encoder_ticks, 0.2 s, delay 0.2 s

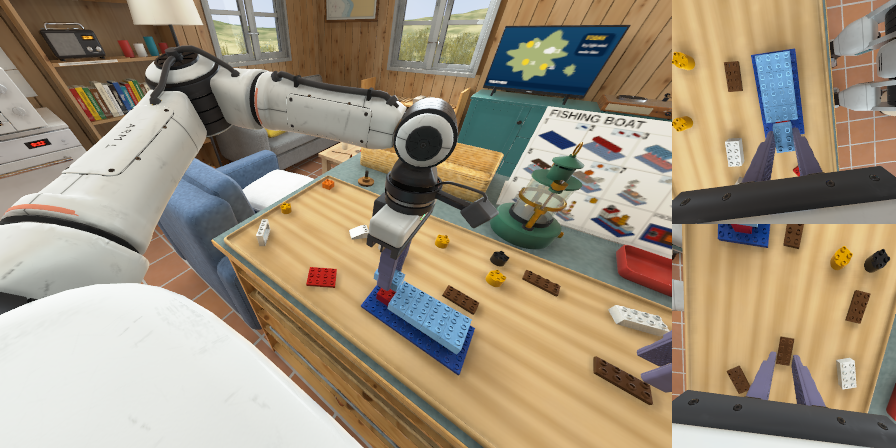R joints 113 45 -114 94 -74 82 -43, 494 -252 71, 0 0 -100, 100 -5 0, 29. L joints 110 35 -101 111 106 -85 -18, 402 120 86, 0 0 -100, -100 3 0, 31. Torso joints 274. Base. Camera 138 50 431, 61 45 -65, 59 -80 0
3337,2561,755,3114,1205,2984,1562,29,3299,2447,903,3314,3249,1081,1844,31,274,0,0,2048

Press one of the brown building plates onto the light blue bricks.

3337,2561,755,3115,1205,2984,1562,29,3269,2457,884,3322,3213,1100,1840,16,274,0,0,2048
